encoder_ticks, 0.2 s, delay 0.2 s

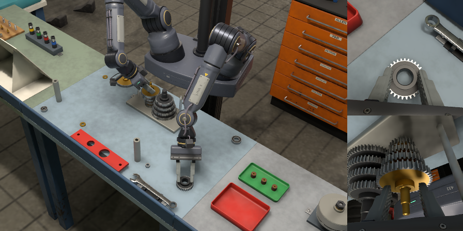R joints -4 37 0 108 11 61 46, 343 -81 112, -45 43 -78, -70 -72 0, 41. L joints -9 58 -14 85 -86 24 -77, 660 238 30, 55 27 -79, 44 -90 -1, 38. Torso joints 575. Base. Camera 1572 600 1246, -67 -31 -68, -44 90 3
1998,2473,2050,3278,2175,2744,2571,41,1941,2708,1890,3018,1068,2317,1172,38,575,0,0,2048

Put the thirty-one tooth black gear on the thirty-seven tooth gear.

2001,2465,2047,3261,2168,2773,2568,41,1941,2688,1900,3025,1091,2329,1142,0,575,0,0,2048
